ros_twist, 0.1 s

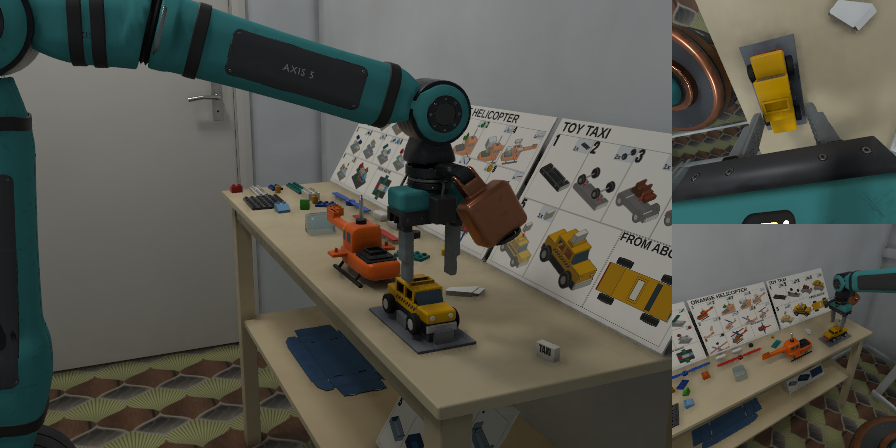R 629 -76 891, 1 0 -100, 100 -2 1, 58. Camera 162 -875 1202, 36 90 -26, 92 -38 -2

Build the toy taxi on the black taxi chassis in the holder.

twist: {linear: {x: 0.159, y: -0.237, z: -0.033}, angular: {x: 0.00, y: -0.01, z: 0.30}}
gripper: {position: 0.024}
